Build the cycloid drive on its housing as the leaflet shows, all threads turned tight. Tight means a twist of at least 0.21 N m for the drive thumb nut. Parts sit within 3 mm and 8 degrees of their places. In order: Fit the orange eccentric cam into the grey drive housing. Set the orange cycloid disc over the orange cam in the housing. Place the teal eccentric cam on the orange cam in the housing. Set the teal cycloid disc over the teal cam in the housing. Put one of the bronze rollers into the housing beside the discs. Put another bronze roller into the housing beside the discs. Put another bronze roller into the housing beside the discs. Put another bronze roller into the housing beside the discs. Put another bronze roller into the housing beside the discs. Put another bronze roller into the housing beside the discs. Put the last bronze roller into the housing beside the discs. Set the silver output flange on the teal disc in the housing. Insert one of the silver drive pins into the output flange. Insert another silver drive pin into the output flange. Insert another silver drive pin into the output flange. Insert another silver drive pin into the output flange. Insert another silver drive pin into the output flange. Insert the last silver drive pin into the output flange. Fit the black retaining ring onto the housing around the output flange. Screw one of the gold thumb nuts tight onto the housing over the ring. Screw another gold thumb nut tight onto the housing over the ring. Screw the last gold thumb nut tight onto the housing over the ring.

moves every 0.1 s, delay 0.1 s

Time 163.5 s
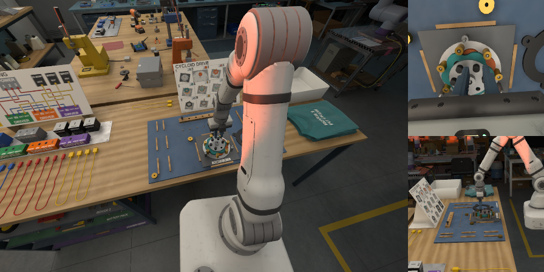C552 R519659373500600500596500528022e527526318 E494552

R471497524500497500500
R462499531500497500500
R457500535500497500500
R455500537500497501500
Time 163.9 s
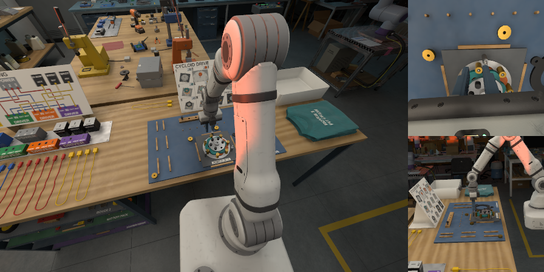C552 R505658384501600499595499532022e521529322 E494552

R455500537500497501500
R454500537500496500500
R454501537500496500500
R455502537501497501500
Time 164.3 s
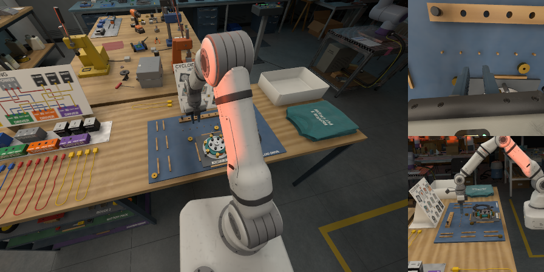C552 R486658400501600499593499537022e512538332 E494552

R458505534501497501500
R463507530500497500500
R472508522500498500500
R483508515501499501500
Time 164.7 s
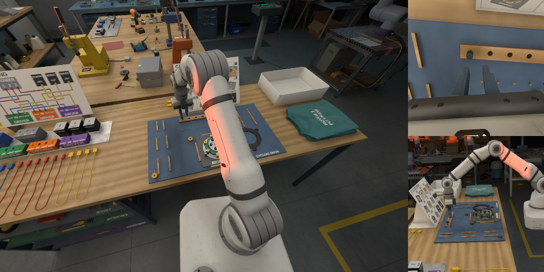C552 R469661413501600499591499541022e502551341 E494552

R493504506501499501500
R498501502
hold
hold
R500506499
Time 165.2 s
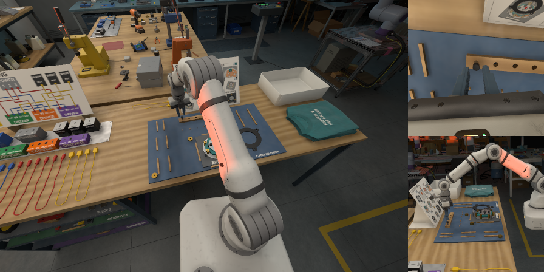C552 R466662416500600500591500542022e499556344 E494552

R500512499
R500515500
R500512500
R501507500
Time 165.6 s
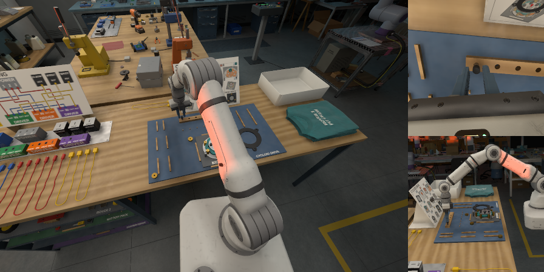C552 R466667416500600500591500542022e499558345 E494552

hold
R500500500
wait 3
R500499500500500500478
hold
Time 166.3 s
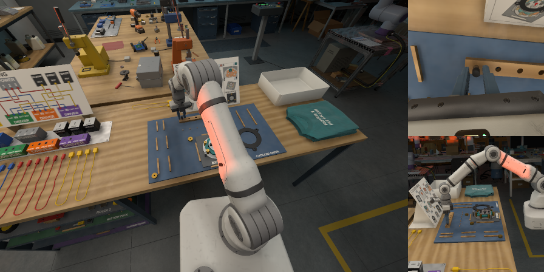C552 R466669416500600500591500542022e498558345 E494552

hold
hold
hold
hold
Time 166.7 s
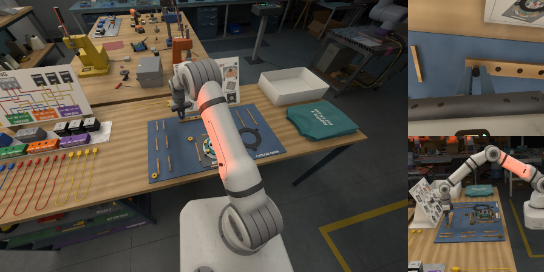C552 R466668416500600500591500542012e499558345 E494552

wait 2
R500496500
R500490500
R501479499
R503471497500499500500
R509469491500497500500
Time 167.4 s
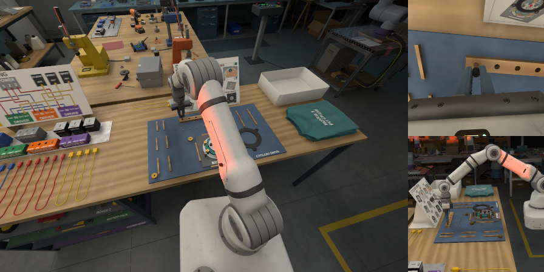C552 R466664416500600500591500542012e499556344 E494552

R517473482500494500500
R528481472500491500500
R536489463500488500500
R541496459499486500500
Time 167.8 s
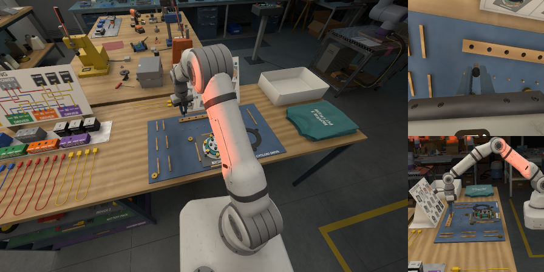C552 R473653409500600500587500549012e505545336 E494552

R542499458499486499500
R543500457499486499500
R542500457500486499500
R542499457500486500500
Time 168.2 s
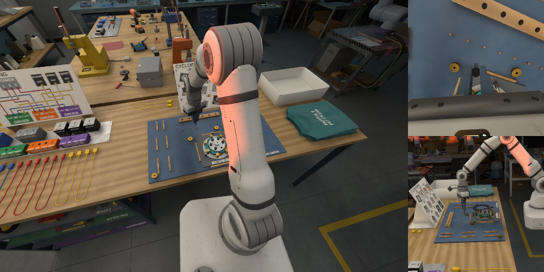C552 R491652391500600500575500566012e514532325 E494552

R542499458500485500500
R542500458499485499500
R541500458499486499500
R537501462500488499500
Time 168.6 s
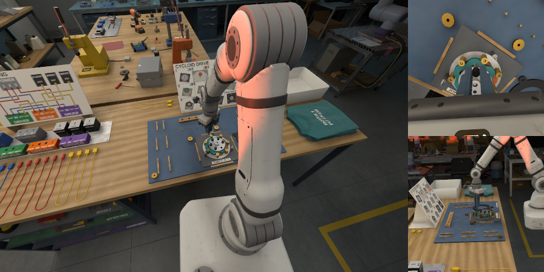C552 R509652373500600500559500581012e523523312 E494552

R532502468500489500500
R521505479499492500500
R511509489
R504510496500499499500
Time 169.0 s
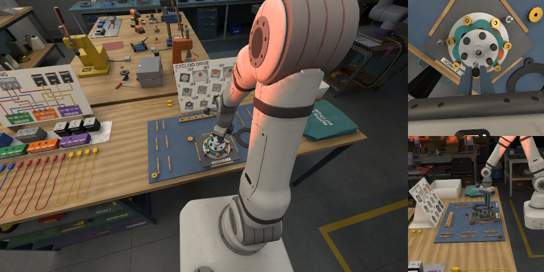C552 R522653360499600499545501589012e529519304 E494552

R501508499
R500504500
hold
hold
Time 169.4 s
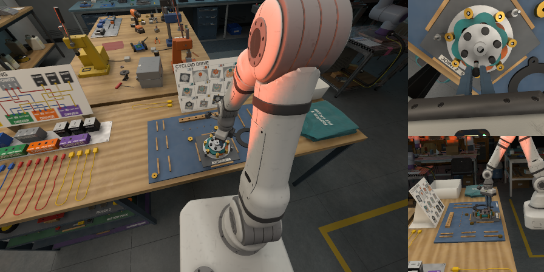C552 R523656358500600499544500590012e529520306 E494552

hold
R500502501
R500505501
R500505500
R500504500
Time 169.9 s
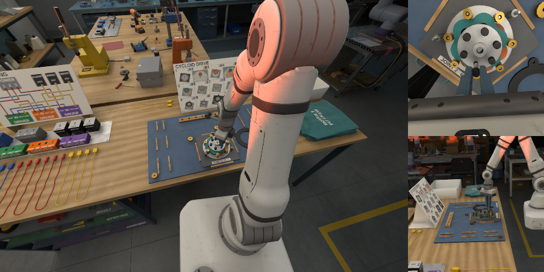C552 R523657358500600499545500590012e529521307 E494552

R500502500
hold
hold
R501504500
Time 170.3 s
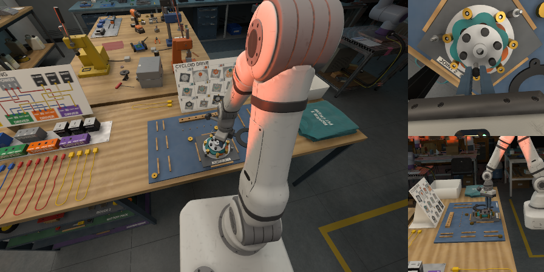C552 R523658358500600499545501590012e529521308 E494552

R501509500
R500512500
R500512500
R500510500
